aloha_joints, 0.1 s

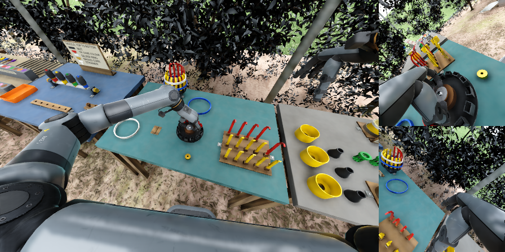R joints 47 115 -30 130 94 -61 44, 510 -327 380, 0 0 -100, 100 0 0, 96, tips 17 -13 122, 29 106 123, 6 107 125, -18 107 121. L joints 51 48 -57 99 98 -63 -52, 522 49 77, 0 -2 -100, 18 98 -2, 18, tips 17 -23 107, 26 -69 109, 6 -44 70, -13 -41 62. Torso joints 678. Base. Camera 124 8 617, 61 7 -79, 11 -99 0
[0.890, 0.845, -0.996, 1.732, 1.705, -1.102, -0.908, 0.18, 0.017, -0.023, 0.107, 0.026, -0.069, 0.109, 0.006, -0.044, 0.070, -0.013, -0.041, 0.062, 0.828, 2.004, -0.531, 2.267, 1.644, -1.063, 0.772, 1.00, 0.017, -0.013, 0.122, 0.029, 0.106, 0.123, 0.006, 0.107, 0.125, -0.018, 0.107, 0.121, 0.678, 0.000, 0.000, 0.000]

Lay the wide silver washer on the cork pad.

[0.890, 0.847, -0.995, 1.735, 1.706, -1.103, -0.907, 0.17, 0.017, -0.024, 0.107, 0.026, -0.068, 0.109, 0.006, -0.044, 0.070, -0.013, -0.041, 0.062, 0.828, 2.004, -0.532, 2.267, 1.644, -1.062, 0.772, 1.00, 0.017, -0.013, 0.122, 0.029, 0.106, 0.124, 0.006, 0.107, 0.125, -0.018, 0.107, 0.121, 0.678, 0.000, 0.000, 0.000]
